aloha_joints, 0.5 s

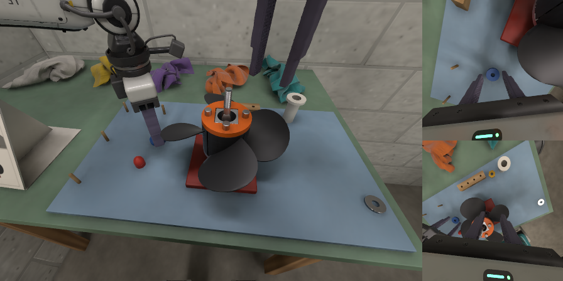R joints 143 20 -115 84 -42 94 -85, 422 -98 221, 0 0 -100, -66 -75 0, 46. L joints 122 31 -116 98 -64 79 -7, 459 142 41, 0 0 -100, -91 -41 0, 56. Torso joints 267. Base. Head 0 48. Camera 149 0 355, 67 0 -74, 0 -100 0
[2.125, 0.541, -2.024, 1.716, -1.122, 1.376, -0.122, 0.44, 2.489, 0.357, -2.006, 1.464, -0.730, 1.645, -1.476, 0.36, 0.267, 0.000, 0.000, 0.000, 0.000, 0.837]

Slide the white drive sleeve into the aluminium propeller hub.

[2.126, 0.541, -2.023, 1.715, -1.121, 1.378, -0.123, 0.44, 2.349, 0.439, -2.132, 1.252, -0.876, 1.654, -1.662, 0.46, 0.267, 0.000, 0.000, 0.000, -0.001, 0.836]
